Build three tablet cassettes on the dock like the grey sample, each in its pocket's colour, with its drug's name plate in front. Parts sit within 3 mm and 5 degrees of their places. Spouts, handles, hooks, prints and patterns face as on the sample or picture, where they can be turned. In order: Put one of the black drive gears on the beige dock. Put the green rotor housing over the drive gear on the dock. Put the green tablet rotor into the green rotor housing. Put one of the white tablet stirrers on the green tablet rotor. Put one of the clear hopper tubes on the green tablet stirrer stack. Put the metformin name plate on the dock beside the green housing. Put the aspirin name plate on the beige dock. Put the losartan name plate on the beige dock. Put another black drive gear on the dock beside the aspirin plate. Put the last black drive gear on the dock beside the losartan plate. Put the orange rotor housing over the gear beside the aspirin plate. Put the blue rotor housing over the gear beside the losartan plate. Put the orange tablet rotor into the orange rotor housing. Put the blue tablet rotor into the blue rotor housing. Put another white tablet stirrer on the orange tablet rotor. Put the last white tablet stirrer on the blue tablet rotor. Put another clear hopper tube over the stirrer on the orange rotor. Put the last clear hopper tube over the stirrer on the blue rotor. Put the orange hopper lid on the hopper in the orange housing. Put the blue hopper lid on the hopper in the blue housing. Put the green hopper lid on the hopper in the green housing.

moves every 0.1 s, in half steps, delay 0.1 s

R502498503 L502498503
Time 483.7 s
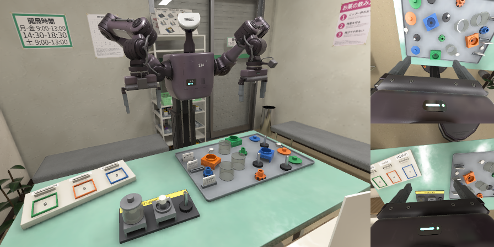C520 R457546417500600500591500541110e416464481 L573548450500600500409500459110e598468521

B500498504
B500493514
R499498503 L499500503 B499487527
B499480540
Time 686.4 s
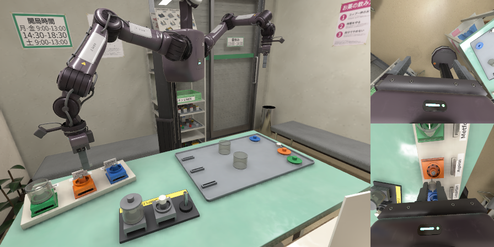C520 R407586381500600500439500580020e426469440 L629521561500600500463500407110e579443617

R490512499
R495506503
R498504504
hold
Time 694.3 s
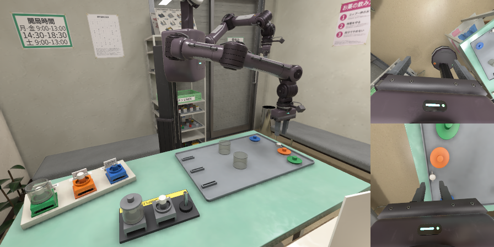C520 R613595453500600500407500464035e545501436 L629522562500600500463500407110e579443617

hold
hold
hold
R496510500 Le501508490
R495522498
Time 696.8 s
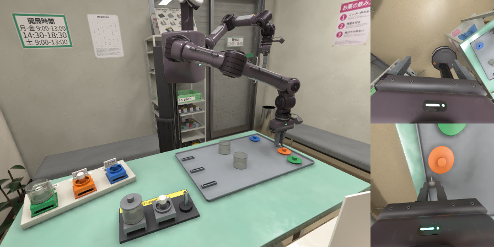C520 R612608453500600500407500464020e545508439 L629522562500600500463500407110e578444617

R471464493500504500500
R442456482500510500500
R419458475500514500500
R404466472502516499500
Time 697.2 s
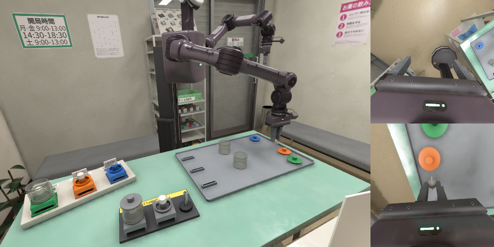C520 R604601451500600499405500469020e540505431 L629522562500600500463500407110e578444617

R397476469501518502500
R397482469501520502500
R399486472500522500500e419488454
R396488471500522500500
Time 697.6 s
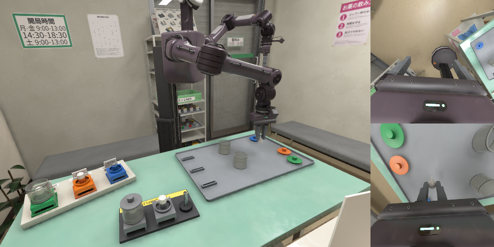C520 R582596444501600500401501483020e521503416 L629522562500600500463500407110e578444617

R396490471501522502500
R396490471501522502500
R396488471500522500500
R398488470500524500500
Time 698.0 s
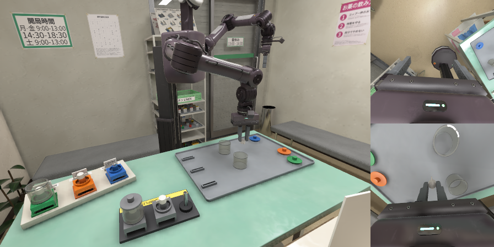C520 R556593436501600500400501502020e493499407 L629522562500600500463500407110e578444617

R398490470501524502500
R398490470501524502500
R396488471500524500500
R396488471500524500500
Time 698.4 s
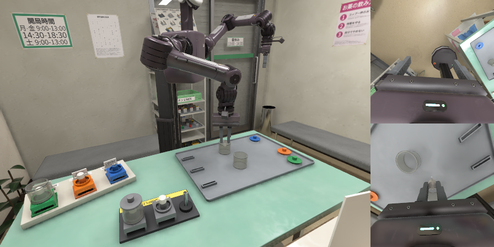C520 R537591430500600500402500519020e475495407 L629522562500600500463500407110e578444617

R398488470500524500500
R398488470500524500500
R398488470500524500500e402470554
R396488471501524502500e405472563
